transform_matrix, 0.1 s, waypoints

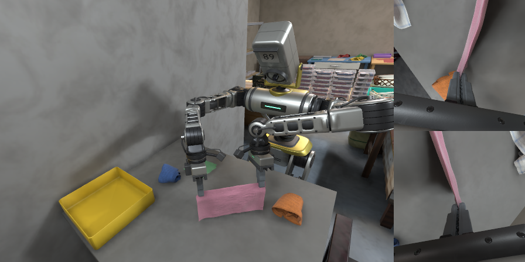R 590 -37 132, 15 17 -97, 63 74 23, 2. L 422 108 132, 15 17 -97, -63 -74 -23, 2. Base. Camera 943 330 637, -63 -63 -45, -68 73 -8
right matrix: -0.760 0.632 0.150 0.590 0.650 0.740 0.174 -0.037 -0.001 0.230 -0.973 0.132; gripper: 0.002
left matrix: 0.760 -0.634 0.146 0.422 -0.650 -0.740 0.172 0.108 -0.001 -0.226 -0.974 0.132; gripper: 0.002
base: 0.000 0.000 0.000

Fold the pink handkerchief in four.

right matrix: -0.765 0.608 0.213 0.584 0.644 0.722 0.253 -0.043 0.000 0.330 -0.944 0.125; gripper: 0.003
left matrix: 0.762 -0.611 0.214 0.416 -0.648 -0.720 0.248 0.101 0.002 -0.327 -0.945 0.125; gripper: 0.003
